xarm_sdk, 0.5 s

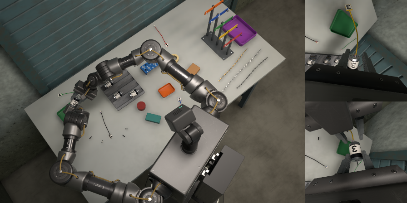R 703 35 230, 43 52 -74, 76 23 61, 35. L 693 93 220, 67 -18 -72, 74 23 63, 38. Base. Camera -69 370 1819, 25 -32 -92, -83 -56 -3
right.set_servo_cartesian([702.7, 35.3, 230.4, 140.4, -17.1, 120.9])
right.set_gripper_position(270)
left.set_servo_cartesian([693.4, 93.5, 219.9, 138.7, 16.9, 93.1])
left.set_gripper_position(293)
base.move(0.0, 0.0, 0.0)

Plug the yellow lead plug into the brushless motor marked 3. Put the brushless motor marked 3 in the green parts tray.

right.set_servo_cartesian([702.4, 35.3, 231.0, 140.3, -17.1, 120.9])
right.set_gripper_position(0)
left.set_servo_cartesian([657.0, 141.2, 244.5, 138.7, 16.9, 93.1])
left.set_gripper_position(316)
base.move(0.1, 0.0, 0.0)
